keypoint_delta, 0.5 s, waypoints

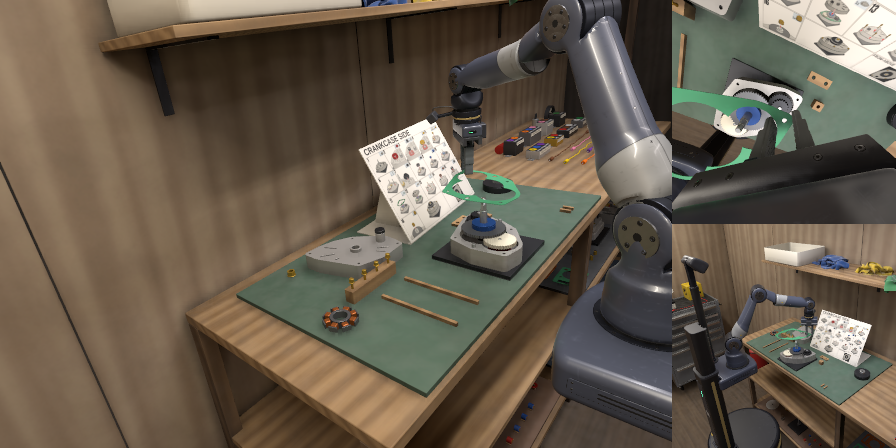R 298 366 1103, 0 100 0, 2 0 100, 25. Base. Camera 581, -5 40 92, 99 13 0

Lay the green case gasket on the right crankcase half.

R527568528500499506500499497 B500500500
